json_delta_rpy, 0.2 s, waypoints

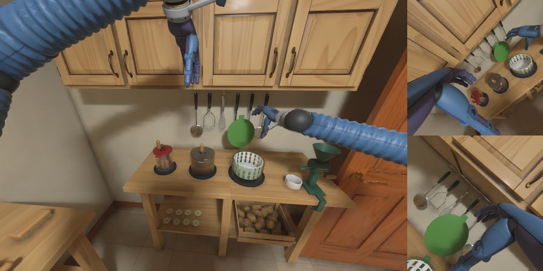R 792 -224 373, 63 17 -75, 73 19 66, 116, tips 15 -27 139, 23 111 142, 6 111 142, -11 112 137. L 530 81 604, 0 0 -100, -100 0 0, 116, tips 15 27 139, 23 -111 142, 6 -111 142, -11 -111 137. Camera 91 6 633, 90 8 -43, 9 -100 0

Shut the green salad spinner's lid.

{"right": {"position": {"x": 45.8, "y": 18.0, "z": -7.5}, "rotation": {"roll": 0.5, "pitch": -2.5, "yaw": 0.7}, "thumb": {"thumb_x": 0.0, "thumb_y": 0.1, "thumb_z": 0.0}, "index": {"index_x": 0.0, "index_y": -0.1, "index_z": 0.0}, "middle": {"middle_x": 0.0, "middle_y": -0.1, "middle_z": 0.0}, "ring": {"ring_x": 0.0, "ring_y": -0.1, "ring_z": 0.0}}, "left": {"position": {"x": -0.3, "y": -0.2, "z": 0.3}, "rotation": {"roll": -0.1, "pitch": 0.0, "yaw": 0.0}}}
